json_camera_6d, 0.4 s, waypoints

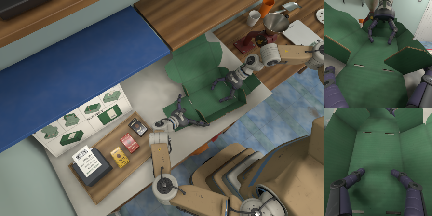R 287 -72 1117, -56 56 61, -47 -82 33, 62, tips 0 -40 146, 0 39 147. L 167 2 1083, 74 -41 53, 64 69 -35, 126, tips 0 102 126, 0 -102 129. Base. Camera 1874, 0 -38 -93
{"right": {"position": [0.287, -0.072, 1.117], "rotation": [-0.687, 0.105, -0.719, -0.469, -0.820, 0.328], "gripper": 0.062, "thumb": [0.000, -0.040, 0.146], "index": [0.000, 0.039, 0.147]}, "left": {"position": [0.167, 0.002, 1.083], "rotation": [0.225, -0.597, -0.770, 0.637, 0.688, -0.347], "gripper": 0.126, "thumb": [0.000, 0.102, 0.126], "index": [0.000, -0.102, 0.129]}, "base": [0.000, 0.000, 0.000]}

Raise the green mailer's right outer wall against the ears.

{"right": {"position": [0.287, -0.067, 1.126], "rotation": [-0.696, 0.109, -0.710, -0.469, -0.818, 0.334], "gripper": 0.063, "thumb": [0.000, -0.039, 0.147], "index": [0.000, 0.041, 0.148]}, "left": {"position": [0.153, -0.022, 1.092], "rotation": [0.211, -0.611, -0.763, 0.633, 0.680, -0.370], "gripper": 0.126, "thumb": [0.000, 0.101, 0.127], "index": [0.000, -0.102, 0.128]}, "base": [0.000, 0.000, 0.000]}
